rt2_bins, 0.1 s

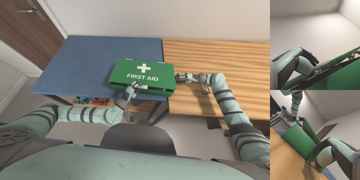R 481 -221 854, 11 71 -70, 10 69 72, 20, tips 13 23 104, 18 55 105, 3 56 105. L 372 10 926, 70 -58 -42, -50 3 -87, 13, tips 13 -27 104, 17 -52 105, 4 -52 105. Base. Head 6 54. Camera 132 6 1342, 46 6 -88, 10 -99 -1

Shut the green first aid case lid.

0 128 128 128 128 128 128 192 128 128 128 128 128 128 128 128 128 127 128 126 128 126 130 218 128 128 128 128 128 128 128 128 128 128 128 128 128 128
